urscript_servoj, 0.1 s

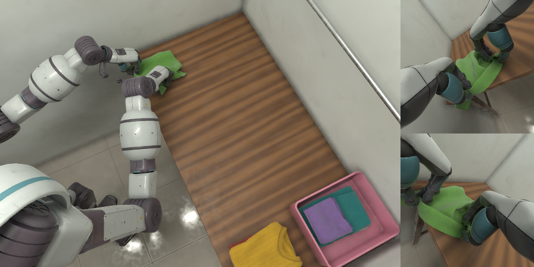R joints 26 13 -32 104 -8 -72 38, 656 -45 26, 10 0 -100, 99 -4 10, 30, tips 22 30 152, 30 79 153, 6 82 153. L joints 26 18 -21 103 24 -68 -3, 654 103 30, 3 -1 -100, -89 46 -3, 0, tips 22 -46 154, 32 -65 156, 6 -63 154. Torso joints 535. Base. Camera 208 -502 1148, 28 17 -94, 50 -87 0
servoj([0.4520, 0.2219, -0.5503, 1.8117, -0.1408, -1.2584, 0.6583]) # right
rq_move(190) # right
set_thumb([0.022, 0.030, 0.152]) # right
set_index([0.030, 0.079, 0.153]) # right
set_middle([0.006, 0.082, 0.153]) # right
servoj([0.4504, 0.3138, -0.3653, 1.7966, 0.4105, -1.1821, -0.0502]) # left
rq_move(255) # left
set_thumb([0.022, -0.046, 0.154]) # left
set_index([0.032, -0.065, 0.156]) # left
set_middle([0.006, -0.063, 0.154]) # left
set_torso([0.535])
set_base([0.000, 0.000, 0.0000])

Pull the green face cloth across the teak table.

servoj([0.4570, 0.2204, -0.5478, 1.8017, -0.1372, -1.2522, 0.6559]) # right
set_thumb([0.021, 0.028, 0.153]) # right
set_index([0.030, 0.078, 0.154]) # right
set_middle([0.006, 0.079, 0.153]) # right
servoj([0.4500, 0.3134, -0.3658, 1.7953, 0.4107, -1.1818, -0.0506]) # left
set_thumb([0.026, -0.080, 0.139]) # left
set_index([0.028, -0.041, 0.145]) # left
set_middle([0.006, -0.053, 0.149]) # left
set_base([0.000, 0.000, -0.0002])
